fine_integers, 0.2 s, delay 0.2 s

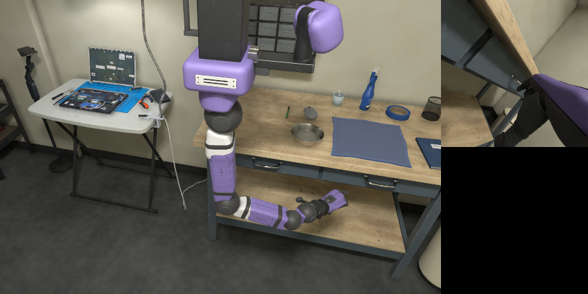R 452 252 4, 45 46 -76, 53 55 64, 65, tips 15 -10 122, 16 104 118, 6 36 87, -9 31 78, -18 32 70. Base. Camera 180 -802 1042, -18 77 -61, 97 23 0
45206,25197,441,10198,25310,9226,6506,1530,-1000,12192,1558,10393,11833,641,3619,8666,-864,3148,7826,-1804,3183,6994,0,0,0

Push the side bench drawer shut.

44706,23699,982,10749,24900,9108,6524,1505,-1048,12177,1603,10317,11842,622,3583,8620,-869,3140,7767,-1745,3217,6990,3,1,6
